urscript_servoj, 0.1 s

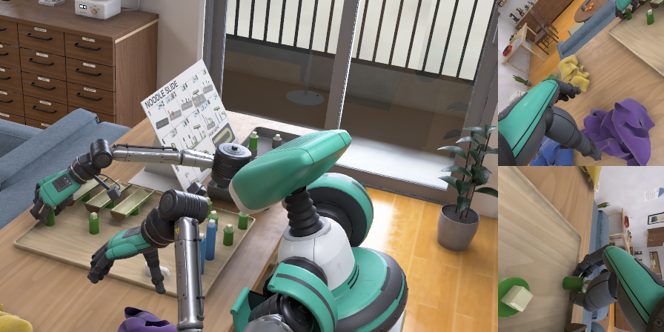R joints 118 15 -86 51 88 -51 -41, 810 -39 37, 46 -19 -87, 39 92 0, 23, tips 15 24 125, 24 62 126, 6 63 125, -10 40 66, -21 39 60. L joints 152 86 -73 131 103 -104 46, 397 289 206, 0 0 -100, -100 0 0, 96, tips 15 12 123, 21 -106 124, 4 -106 125, -13 -107 122, -28 -104 102. Torso joints 65. Base. Camera -65 1146 975, 25 -84 -47, -94 -33 9
servoj([2.0534, 0.2643, -1.4944, 0.8858, 1.5350, -0.8856, -0.7147]) # right
rq_move(194) # right
set_thumb([0.015, 0.024, 0.125]) # right
set_index([0.024, 0.062, 0.126]) # right
set_middle([0.006, 0.063, 0.125]) # right
set_ring([-0.010, 0.040, 0.066]) # right
set_little([-0.021, 0.039, 0.060]) # right
servoj([2.6565, 1.5075, -1.2725, 2.2788, 1.7929, -1.8196, 0.7999]) # left
rq_move(0) # left
set_thumb([0.015, 0.012, 0.123]) # left
set_index([0.021, -0.106, 0.124]) # left
set_middle([0.004, -0.106, 0.125]) # left
set_ring([-0.013, -0.107, 0.122]) # left
set_little([-0.028, -0.104, 0.102]) # left
set_torso([0.065])
set_base([0.000, 0.000, 0.0000])

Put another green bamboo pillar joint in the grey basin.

servoj([2.1263, 0.2431, -1.5108, 0.8422, 1.5992, -0.9291, -0.7380]) # right
rq_move(202) # right
set_thumb([0.015, 0.025, 0.125]) # right
set_index([0.024, 0.061, 0.125]) # right
set_middle([0.006, 0.058, 0.125]) # right
set_little([-0.022, 0.039, 0.059]) # right
servoj([2.6605, 1.5055, -1.2686, 2.2761, 1.7961, -1.8239, 0.8003]) # left
set_torso([0.064])
set_base([0.000, 0.000, -0.0003])
